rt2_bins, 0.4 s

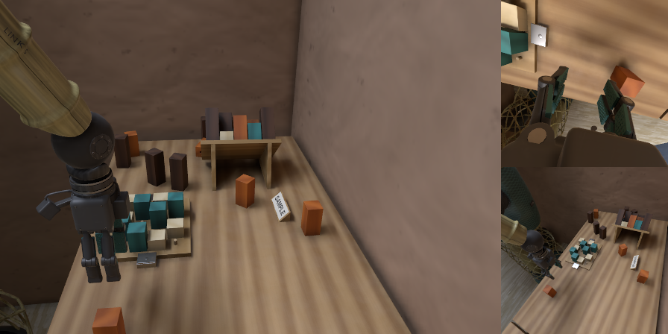R 431 -499 120, 1 1 -100, -46 -89 -1, 62. Base. Camera 334 -1075 591, 50 73 -47, 83 -55 3

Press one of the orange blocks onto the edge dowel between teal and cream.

0 106 71 129 128 128 127 114 128 128 128
